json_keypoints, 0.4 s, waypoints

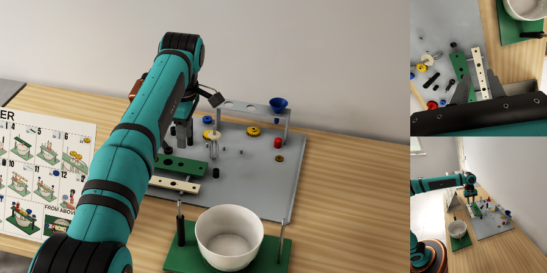R 646 78 1050, -1 0 -100, -100 -10 1, 34. Base. Camera -219 -282 1801, 74 26 -62, 33 -94 0
{"arm": {"points": [647.4, 78.1, 1169.9, 673.1, 80.1, 1049.6, 619.1, 75.0, 1050.2]}, "base": [0.0, 0.0, 0.000]}

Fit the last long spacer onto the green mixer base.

{"arm": {"points": [810.8, 131.0, 1149.5, 837.3, 133.6, 1029.4, 783.3, 127.9, 1029.7]}, "base": [0.0, 0.2, 0.000]}
